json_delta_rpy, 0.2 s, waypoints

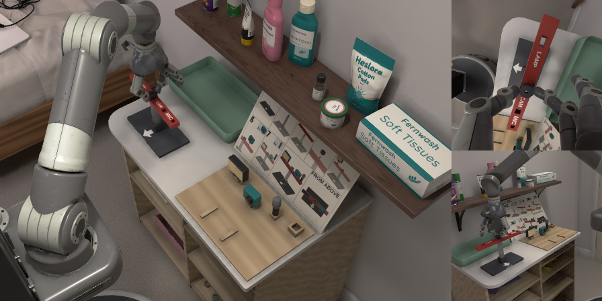R 521 446 186, 0 0 -100, 97 25 0, 26, tips 0 -27 175, 30 95 176, 0 23 178, -30 95 176. Camera 8 -733 1371, 36 54 -76, 83 -56 0

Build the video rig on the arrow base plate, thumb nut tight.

{"arm": {"position": {"x": 1.2, "y": -2.2, "z": 12.8}, "rotation": {"roll": -0.1, "pitch": 0.1, "yaw": -0.1}, "grip": 0.38, "thumb": {"thumb_x": 0.0, "thumb_y": -17.2, "thumb_z": 0.0}, "index": {"index_x": 0.0, "index_y": 17.0, "index_z": -9.0}, "middle": {"middle_x": 0.0, "middle_y": 20.4, "middle_z": -1.0}, "ring": {"ring_x": 0.0, "ring_y": 17.0, "ring_z": -9.0}}}
